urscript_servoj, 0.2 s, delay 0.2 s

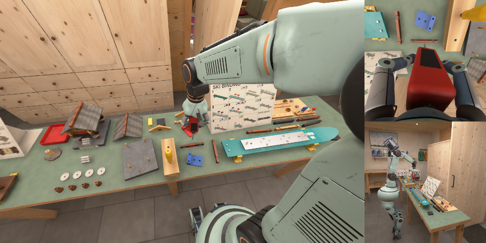R joints -16 3 113 -4 57 -43, 374 99 234, 0 -2 -100, 49 87 -2, 29, tips 0 -27 145, 9 23 142, -15 6 143. Torso joints 283. Base. Head -9 52. Camera 47 199 678, 61 -9 -78, -15 -99 0
servoj([-0.2749, 0.0444, 1.9788, -0.0624, 1.0005, -0.7534])
rq_move(202)
set_thumb([0.000, -0.027, 0.145])
set_index([0.009, 0.023, 0.142])
set_middle([-0.015, 0.006, 0.143])
set_torso([0.283])
set_base([0.000, 0.000, 0.0000])
set_head([-0.1501, 0.9009])

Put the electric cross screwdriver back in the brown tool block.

servoj([-0.4786, 0.1459, 1.8528, -0.0762, 1.0363, -0.6710])
rq_move(204)
set_thumb([-0.001, 0.013, 0.116])
set_index([-0.020, -0.019, 0.104])
set_middle([0.026, -0.007, 0.104])
